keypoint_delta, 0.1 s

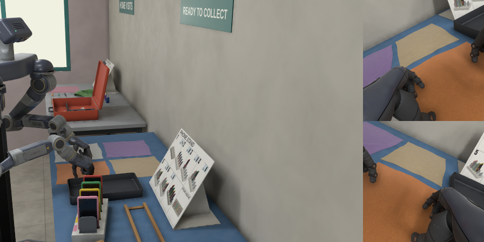R -436 800 1774, -7 96 27, 96 -1 28, 35, tips 15 12 125, 15 82 125, 6 43 74, -10 40 66, -21 39 60. L -477 799 1923, 8 96 -26, -96 1 -27, 35, tips 15 -12 124, 15 -81 125, 6 -44 74, -10 -40 66, -22 -39 60. Base. Camera 820, 1 28 96, 100 -4 0

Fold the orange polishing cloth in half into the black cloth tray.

R501504500495499498503499501t500500500i500500500m500500500r500500499l500500500 L498504500498500499507499502t500500500i500500500m500500501r500500500l501500500 B500500500
